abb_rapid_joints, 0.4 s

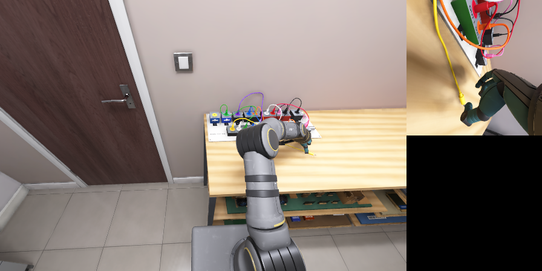R joints -8 56 -53 90 4 14 0, 490 -367 33, -33 -52 -79, 84 -54 0, 25, tips 13 13 90, 13 65 92, 5 36 62. Torso joints 548. Base. Camera 20 155 645, 68 -3 -73, -4 -100 0
MoveAbsJ [-8.2,56.0,-53.0,89.8,4.1,14.1,0.5], vmax, fine, tool0;
g_MoveTo 24.8;
Set_thumb [13.3,13.2,90.3];
Set_index [13.3,65.1,91.5];
Set_middle [4.8,36.2,62.2];
Set_torso [548.3];
Set_base [0.0,0.0,0.0];

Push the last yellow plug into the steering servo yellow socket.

MoveAbsJ [-6.0,57.6,-51.7,89.6,4.4,12.0,0.3], vmax, fine, tool0;
g_MoveTo 18.7;
Set_thumb [13.3,17.2,90.3];
Set_index [13.8,59.9,91.5];
Set_middle [4.7,36.2,62.3];
Set_base [0.2,0.1,0.0];
